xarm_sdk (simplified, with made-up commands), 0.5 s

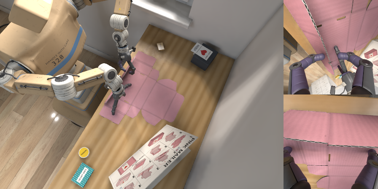R 476 -51 -4, 11 1 -99, 1 100 1, 126, tips 0 -102 126, 0 102 129. L 437 94 56, 34 -40 -85, 89 -15 43, 30, tips 0 25 129, 0 -22 128. Base. Camera 755 -367 1152, -15 32 -93, 89 45 1
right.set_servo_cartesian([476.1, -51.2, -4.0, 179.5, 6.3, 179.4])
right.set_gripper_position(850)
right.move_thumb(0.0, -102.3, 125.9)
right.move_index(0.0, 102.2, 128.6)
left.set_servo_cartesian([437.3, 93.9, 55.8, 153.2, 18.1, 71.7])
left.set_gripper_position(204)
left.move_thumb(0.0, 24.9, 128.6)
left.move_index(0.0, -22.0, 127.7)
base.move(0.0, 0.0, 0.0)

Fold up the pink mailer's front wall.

right.set_servo_cartesian([473.3, -52.0, -10.2, 180.2, 6.1, 180.1])
right.set_gripper_position(847)
right.move_thumb(0.0, -100.6, 126.8)
right.move_index(0.0, 99.9, 130.3)
left.set_servo_cartesian([388.7, 98.6, 41.5, 153.8, 17.9, 71.6])
left.set_gripper_position(125)
left.move_thumb(0.0, 17.6, 128.5)
left.move_index(0.0, -16.4, 128.7)
base.move(-0.1, 0.0, 0.0)
